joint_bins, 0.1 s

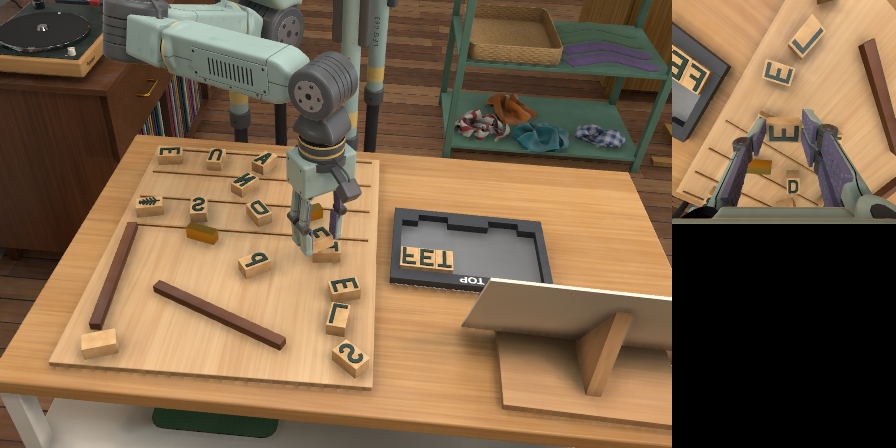R joints 17 108 -86 95 -72 93 27, 668 274 92, 0 -1 -100, 78 -63 0, 44. Torso joints 618. Base. Camera 1369 521 728, -73 -23 -64, -33 94 3

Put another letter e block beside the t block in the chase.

115 127 127 124 126 129 116 82 128 128 128 128
